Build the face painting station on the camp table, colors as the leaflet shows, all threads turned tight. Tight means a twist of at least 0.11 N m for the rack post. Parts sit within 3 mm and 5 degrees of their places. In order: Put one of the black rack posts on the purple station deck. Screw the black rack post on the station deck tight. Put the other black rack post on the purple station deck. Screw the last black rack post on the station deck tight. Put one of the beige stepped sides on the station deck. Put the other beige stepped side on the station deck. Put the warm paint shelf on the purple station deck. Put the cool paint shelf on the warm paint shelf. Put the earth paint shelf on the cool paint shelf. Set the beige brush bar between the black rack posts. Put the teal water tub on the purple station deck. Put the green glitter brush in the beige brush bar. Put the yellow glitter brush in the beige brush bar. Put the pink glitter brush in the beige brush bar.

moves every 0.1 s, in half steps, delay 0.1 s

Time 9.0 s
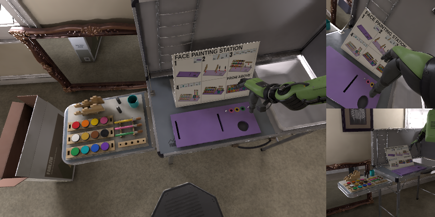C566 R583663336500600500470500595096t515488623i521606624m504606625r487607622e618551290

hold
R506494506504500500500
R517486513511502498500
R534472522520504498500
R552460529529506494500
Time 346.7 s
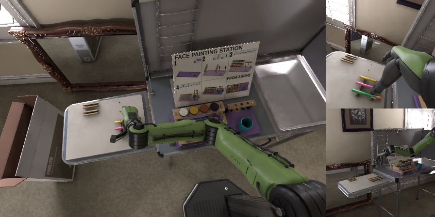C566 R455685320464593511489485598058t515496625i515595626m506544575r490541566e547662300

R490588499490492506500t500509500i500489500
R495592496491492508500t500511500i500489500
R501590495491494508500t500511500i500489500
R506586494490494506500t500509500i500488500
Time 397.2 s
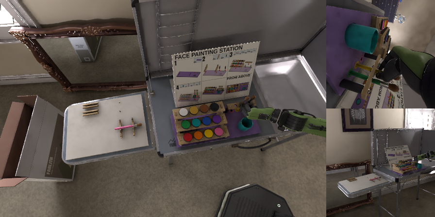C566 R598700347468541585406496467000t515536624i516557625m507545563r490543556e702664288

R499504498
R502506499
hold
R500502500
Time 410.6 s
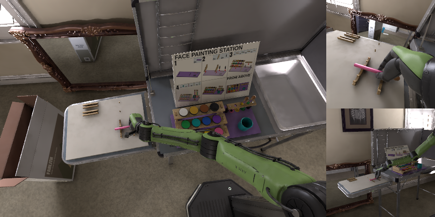C566 R452729328459591493482500598000t515535625i516556626m507544571r490540562e547669288

R499478498502500499500m500500497r500500497
R499468498503500498500
R500460500504502500500m500500497r500501497
R500460500504502500500
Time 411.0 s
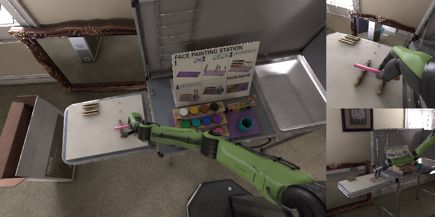C566 R452725328459591494482498598000t515535625i516556626m507544567r490540559e548668289

R499466498m500500497
R499478498502500499500m500501498r500501499
hold
hold
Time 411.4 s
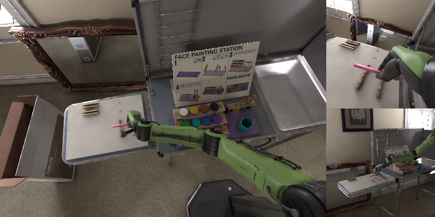C566 R452718328459591497483496599000t515535625i516556626m507544564r490542557e549667291

hold
R498494497503494498500
R496486493507488496500
R497478490512482493500
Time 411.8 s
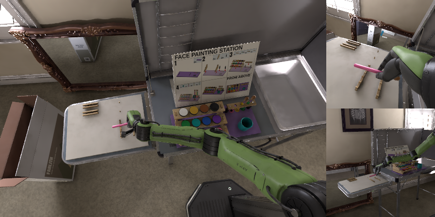C566 R452717328460592498481494598000t515535625i516556626m507545563r490542556e549667291

R495472487515476491500
R495468484519470489500
R494468482522468489500
R494468482522470489500
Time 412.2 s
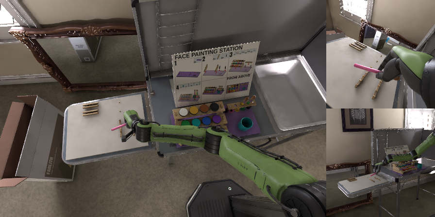C566 R451711325467594502463485592000t515535625i516556626m507545563r490542556e550667292

R496468481522470489500
R496468481522472489500
R498468480522472489500
R498466480522472489500
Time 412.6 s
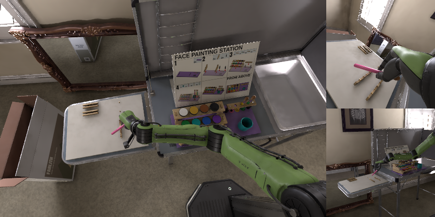C566 R451705322473596511443475579000t515535625i516556626m507545563r490542556e553666294

R500468481523472488500
R500468481523472488500
R502468480523472488500
R501468478524472490500
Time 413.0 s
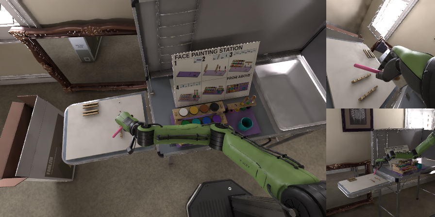C566 R451698319478595522427469561000t515535625i516556626m507545563r490542556e554666296

R502468480524472490500
R504470479524474490500
R504470479524474490500
R504468479526474489500
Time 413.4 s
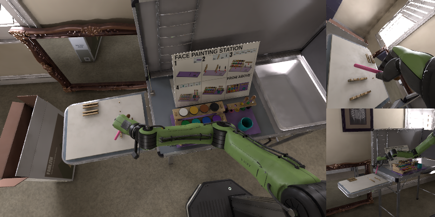C566 R452691315479591535415465540000t515535625i516556626m507545563r490542556e556665298

R506468478527474491500
R506468478527476491500
R507470477527476491500
R507468477527476491500
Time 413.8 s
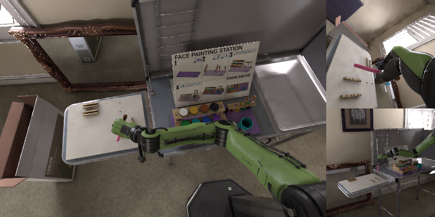C566 R453684312477585548407466517000t515535625i516556626m507545563r490542556e558664299

R507468477527476491500
R507468477528476493500
R509470476528476493500
R511468475528476493500
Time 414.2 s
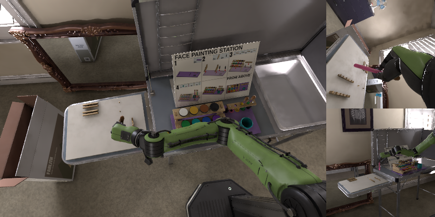C566 R454677307473575560405471494000t515535625i516556626m507545563r490542556e559663301

R511468475528478493500
R511468475530478492500
R511470475530478492500
R511468475531478493500
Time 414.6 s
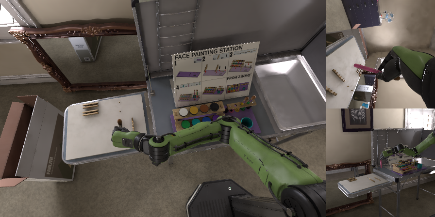C566 R456670303466563570406480473000t515535625i516556626m507545563r490542556e561662302

R512468474529478494500
R512468474529478494500
R513472476529480494500
R511478479523484496500
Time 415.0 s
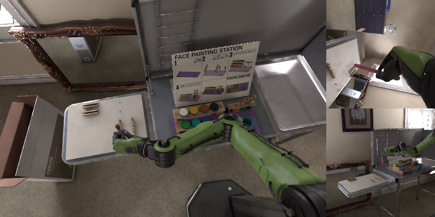C566 R458663298457549576411491455000t515535625i516556626m507545563r490542556e562661304

R508484486515490498500
R503492493508494498500
R501498497
R500500500500500500500
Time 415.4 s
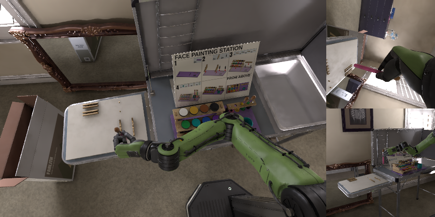C566 R459660296453542578414498449000t515535625i516556626m507545563r490542556e563660304

R500498500
hold
B499500499
B494500493
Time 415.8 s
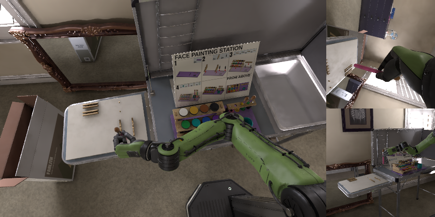C566 R460660296453542578414497449000t515535625i516556626m507545563r490542556e563660304

B483500482
B469501468
R511496503 B457502456
B447503446
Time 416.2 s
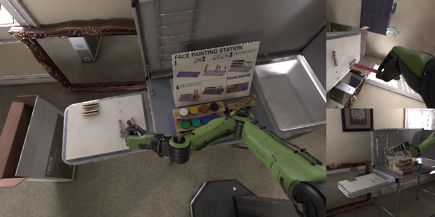C566 R473660306458542581411498455000t515535625i516556626m507545563r490542556e574661307

B440503439
R502498499 B435504434
R502498499 B433504430
B433504431
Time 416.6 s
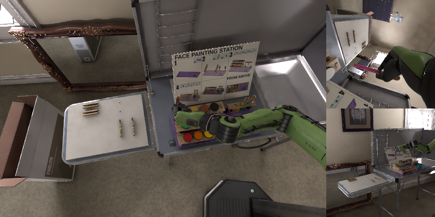C566 R520660329473542587404497472000t515535625i516556626m507545563r490542556e617660312

B437504435
B442503440
B451503449
R495500499 B461502461
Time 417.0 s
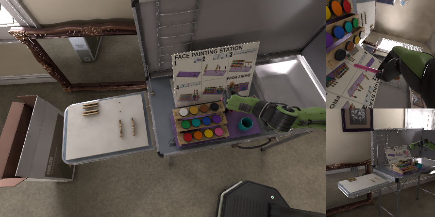C566 R571660343489542590401497489000t515535625i516556626m507545563r490542556e664660309

B474501474
R491502501 B486501488
R490502499
R491502501
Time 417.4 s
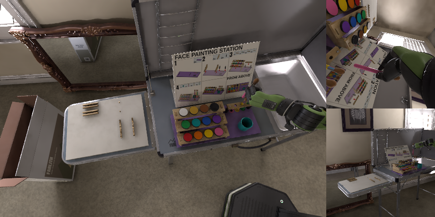C566 R590660345495542591400497496000t515535625i516556626m507545563r490542556e685660304

hold
hold
hold
hold
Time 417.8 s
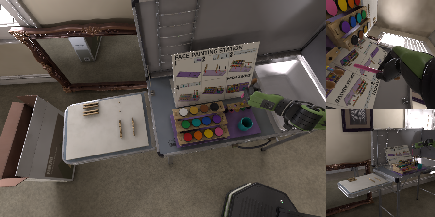C566 R589660346495542591400497496000t515535625i516556626m507545563r490542556e684661304

hold
R498510504503494501500 B500500500
R500520507503488501500
R503538510504478502500
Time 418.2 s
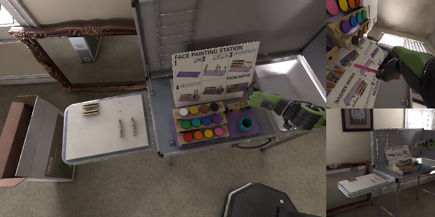C566 R589661346493541591400497494000t515535625i516556626m507545563r490542556e685660304

R506550506503470501500t503518494m500500499r499501499
R509560499500464500500
R509560492496464498500
R509554488496474498500
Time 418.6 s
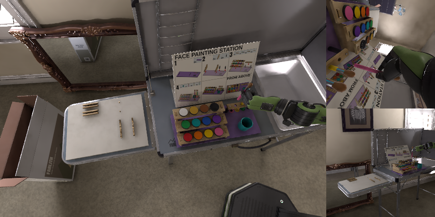C566 R589671347474540588404497473000t515535625i516556626m507545563r489543555e696651308

R507544491496486498500
R504532495497498499500
R501520497
R499510498500504500500
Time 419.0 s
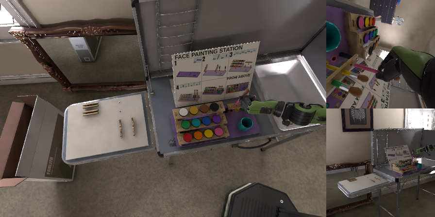C566 R590680345467542585406497465000t515535625i516556626m507545563r489543555e700650307

hold
hold
hold
hold
R502500499500498500500
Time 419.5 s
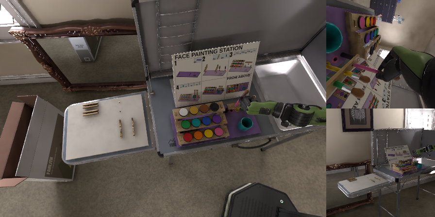C566 R590680345468542585406498466000t515535625i516556626m507545563r489543555e700652306

R503502501500496500500
R503504501500494500500
R504506500500492500500
R502506499
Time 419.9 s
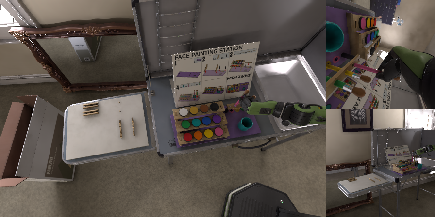C566 R590681345466542584407498463000t515535625i516556626m507545563r489543555e701650306

R502506499
R500506500
R500508500
R500506500
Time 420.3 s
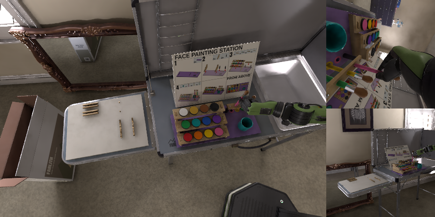C566 R590682345464542583408498462000t515535625i516556626m507545563r489543555e701650307

R500504500
R500502500500502500500
hold
hold
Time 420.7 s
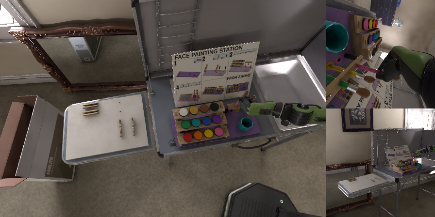C566 R590683345465542584407498462000t515535625i516556626m507545563r489543555e701651306

hold
R499502498
R499504498
R500508500
R500510500
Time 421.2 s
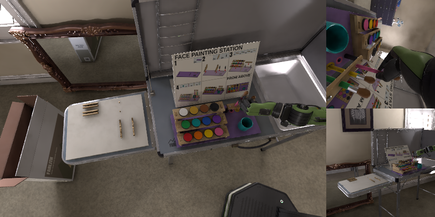C566 R590684345465542584407498462000t515535625i516556626m507545563r489543555e701652305

R500510500
R499510498
R499512498
R499512498
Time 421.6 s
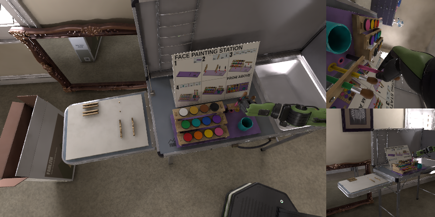C566 R590686345465542584407498462000t515535625i516556626m507545563r489543555e701654304

R500512500
R500512500
R500512500
R500510500
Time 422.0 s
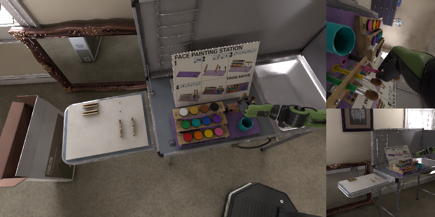C566 R590689345465542584407498462000t515535625i516556626m507545563r489543555e700657302

R500510500
R500512500
R499512498
R499510498
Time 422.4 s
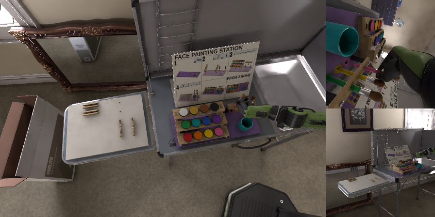C566 R590691345465542584407498462000t515535625i516556626m507545563r489543555e700659300

R500510500
R500512500
R500512500
R499510498
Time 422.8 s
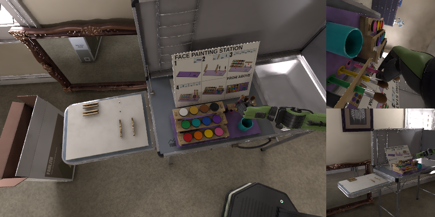C566 R590693345465542584407498463000t515535625i516556626m507545563r489543555e699661299

R500510500
R502510499
R502508499
R500506500
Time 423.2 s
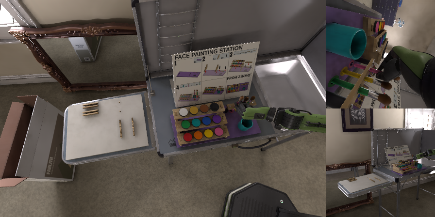C566 R590695345465542584407498462000t515535625i516556626m507545563r489543555e699662297

R500504500
hold
hold
hold
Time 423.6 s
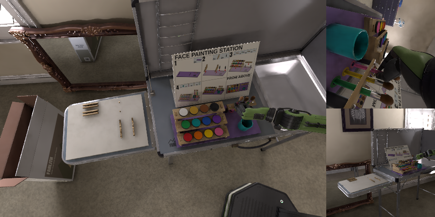C566 R590697345465542584407498462000t515535625i516556626m507545563r489543555e699663297

R499500498
R499502498
R500504500
R500506500
R500508500
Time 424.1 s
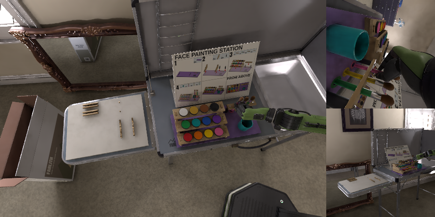C566 R590697345465542584407498462000t515535625i516556626m507545563r489543555e699663297

R500508500
R500508500
R500508500
R499506498
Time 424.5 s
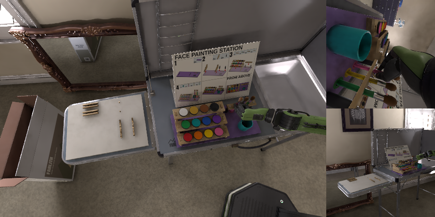C566 R590699345465542584407498462000t515535625i516556626m507545563r489543555e698664296

R499504498
R500504500
hold
hold
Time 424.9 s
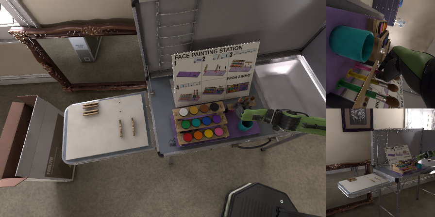C566 R590700345465542584407498462000t515535625i516556626m507545563r489543555e698665295

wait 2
R499502498
R499504498
R500504500
R500504500
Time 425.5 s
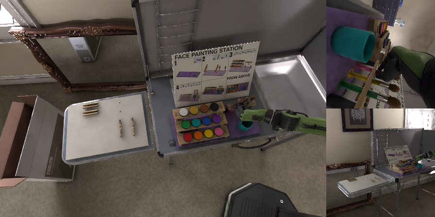C566 R590700345465542584407498462000t515535625i516556626m507545563r489543555e698666294

R500504500
hold
R500502500
hold
hold
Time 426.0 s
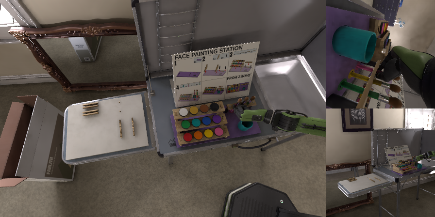C566 R590701345465542584407497462000t515535625i516556626m507545563r489543555e698666294

hold
hold
R500502500
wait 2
Rt502509498i502491497
Rt501500500i500499500
Rt500499500i500502500
Rt500498500i499503500
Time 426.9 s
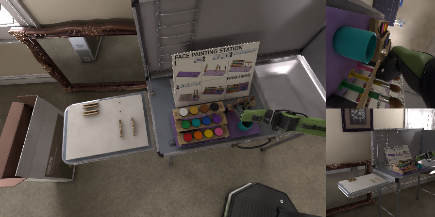C566 R590701345465542584407497462002t515534625i516557626m507545563r489543555e698666294

Rt500497499i499504499
Rt501493499i499508499m500500502r500499503
Ri499508499m500497504r500499505
Rt501494500m500500505r500499505
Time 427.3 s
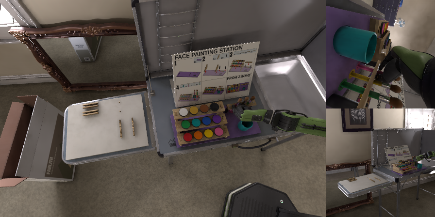C566 R590701345465542584407498462009t514530624i515563625m507545564r489543557e698666294

Ri500501500m500500504r501499505
Ri500499501m499502505r501499505
Rt501496501m499500506r500499504
Ri500498500r500499503
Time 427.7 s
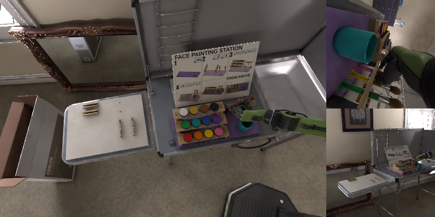C566 R590701345465542584407498462012t515529624i515566626m506544570r490541564e697667294

Rt501495501m500499503
hold
R502498499m500500501
R504496495t501495501
R508486486498498497500
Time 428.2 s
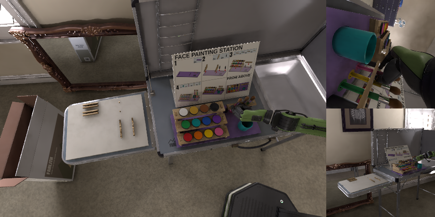C566 R590701345465542584407498462011t515528624i515565625m506543574r490540566e698666294

R514472473497498495500
R517452462496498493500
R519438454495500491500t499503500
R519430449495502491500t499505500
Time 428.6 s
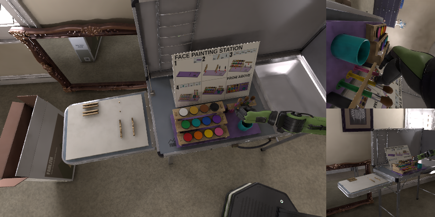C566 R592696340466545583408500462015t516524625i515565625m506543574r490540566e702661297

R519428449497504490500
R517438455498504492500
R515454463499502494500
R510474478
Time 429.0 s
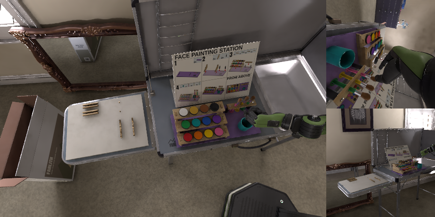C566 R596682330470549582407505463011t515528625i515565625m506543574r490540566e705647307

R504490491
hold
R500500500
hold
